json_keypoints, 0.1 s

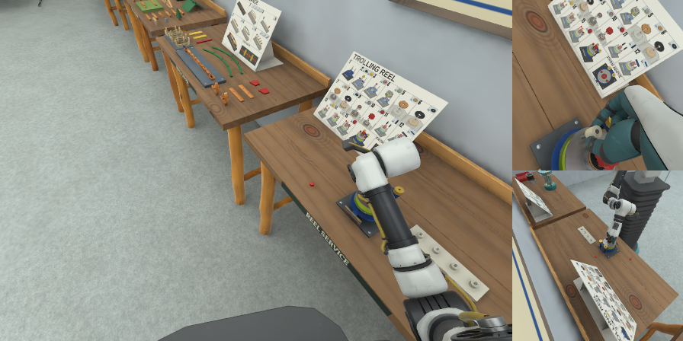R 460 -429 987, 0 0 -100, 77 -64 0, 4, tips 15 33 124, 16 61 125, 7 44 65, -10 42 58, -21 40 53. Base. Camera 67 -19 1554, 64 -11 -76, -18 -98 0
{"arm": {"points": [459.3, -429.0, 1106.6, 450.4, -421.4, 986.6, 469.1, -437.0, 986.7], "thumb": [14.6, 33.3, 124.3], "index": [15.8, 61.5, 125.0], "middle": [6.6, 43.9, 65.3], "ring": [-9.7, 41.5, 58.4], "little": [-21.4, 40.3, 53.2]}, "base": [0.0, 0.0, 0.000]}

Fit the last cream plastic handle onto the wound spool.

{"arm": {"points": [459.9, -429.2, 1104.0, 452.5, -423.0, 984.0, 467.9, -435.8, 984.0], "thumb": [16.3, 39.4, 122.4], "index": [16.6, 55.2, 123.1], "middle": [6.5, 43.9, 66.0], "ring": [-9.7, 41.6, 58.2], "little": [-21.1, 40.4, 53.1]}, "base": [0.1, 0.0, 0.000]}
